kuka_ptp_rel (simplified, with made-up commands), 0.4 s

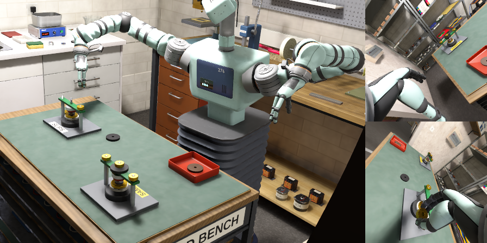R joints 91 105 -85 102 144 -62 -19, 469 -393 163, 0 0 -100, 72 69 0, 20, tips 13 23 104, 20 56 105, 5 56 105. L joints 71 126 -49 111 133 -74 33, 397 459 282, 0 0 -100, -100 0 0, 81, tips 13 10 103, 18 -89 104, 3 -90 105. Torso joints 241. Camera 1547 996 767, -72 -57 -40, -64 76 7

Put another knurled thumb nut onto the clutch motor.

R: PTP_REL {A1 2.46, A2 -11.62, A3 -1.65, A4 -20.35, A5 15.66, A6 -16.94, A7 -17.66}
R: GRIP(5.3)
L: PTP_REL {A1 0.08, A2 0.14, A3 0.01, A4 0.02, A5 0.15, A6 -0.05, A7 -0.06}
